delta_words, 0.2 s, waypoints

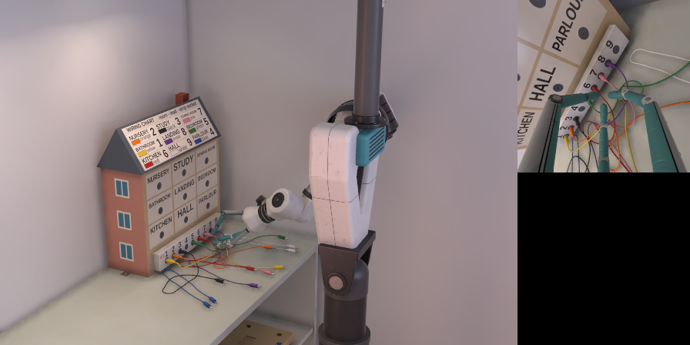R -137 964 2145, -73 55 40, 49 83 -25, 20, tips 0 -16 200, 14 9 199, -14 8 199. Base. Camera 1011, 0 33 94, 100 1 0

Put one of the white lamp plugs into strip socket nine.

R right 43 up 11 near 6 tipnear 14 cw 9 tipleft 1 close 1t500499500i501500500m501500500 B500500500
